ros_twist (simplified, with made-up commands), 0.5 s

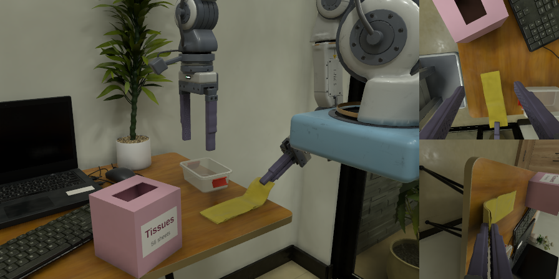R 625 50 794, 11 80 -59, -4 60 80, 3. L 616 258 942, 0 0 -100, 100 0 0, 80. Camera 42 627 1134, 79 -55 -27, -57 -82 0

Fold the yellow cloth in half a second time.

right_twist: {linear: {x: 0.001, y: 0.077, z: 0.056}, angular: {x: -0.87, y: 0.06, z: 0.04}}
right_gripper: {position: 0.000}
left_twist: {linear: {x: -0.013, y: 0.207, z: 0.032}, angular: {x: 0.00, y: 0.01, z: 0.00}}
left_gripper: {position: 0.074}
